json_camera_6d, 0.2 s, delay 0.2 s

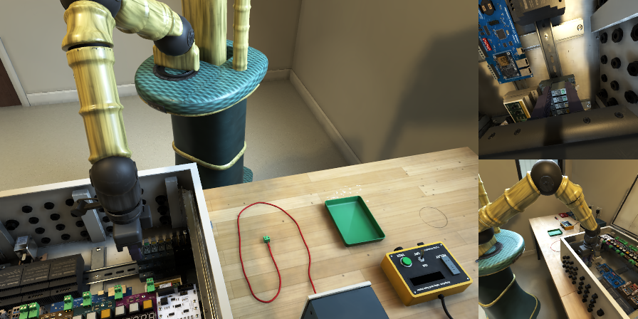R -224 191 747, -3 74 67, -25 -66 71, 28. Camera 746, 3 -73 -68
{"arm": {"position": [-0.224, 0.191, 0.747], "rotation": [-0.968, 0.144, -0.207, -0.250, -0.655, 0.713], "gripper": 0.028}}

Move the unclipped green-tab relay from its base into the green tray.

{"arm": {"position": [-0.223, 0.165, 0.724], "rotation": [-0.968, 0.143, -0.208, -0.250, -0.655, 0.713], "gripper": 0.000}}
